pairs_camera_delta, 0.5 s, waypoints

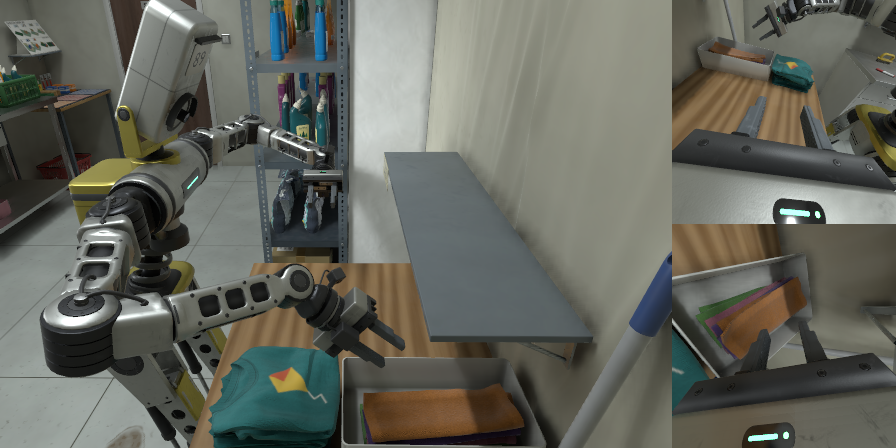R 89 218 767, 78 57 27, 63 -69 -36, 41. L -39 -57 1202, -2 68 -74, -100 0 3, 49. Base. Camera 1559, -1 -89 -45

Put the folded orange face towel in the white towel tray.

R: position x=-47 y=-28 z=+6 rotation rx=+5.9 ry=-8.2 rz=+5.3 grip=+8 | L: position x=+0 y=+0 z=+0 grip=+6 | base forward=+0 left=+0 turn_left=+0.0
